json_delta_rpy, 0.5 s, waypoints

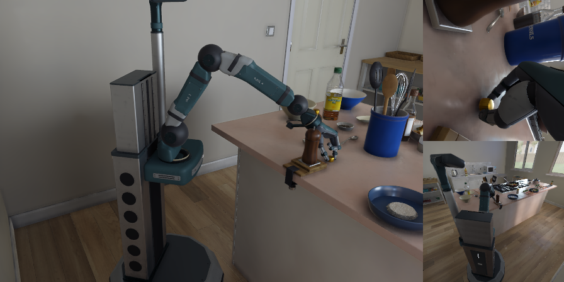R 675 -7 18, 28 -41 -87, 83 56 0, 10, tips 15 28 125, 16 61 126, 7 44 72. Base. Camera 457 -1208 578, -18 90 -41, 98 20 2

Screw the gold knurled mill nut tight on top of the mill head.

{"arm": {"position": {"x": -1.6, "y": -0.7, "z": 57.5}, "rotation": {"roll": 0.1, "pitch": 0.0, "yaw": -0.1}, "grip": 0.00, "thumb": {"thumb_x": 1.0, "thumb_y": 13.6, "thumb_z": -3.9}, "index": {"index_x": 1.9, "index_y": -13.0, "index_z": -4.0}, "middle": {"middle_x": 0.0, "middle_y": 0.1, "middle_z": -4.7}}}
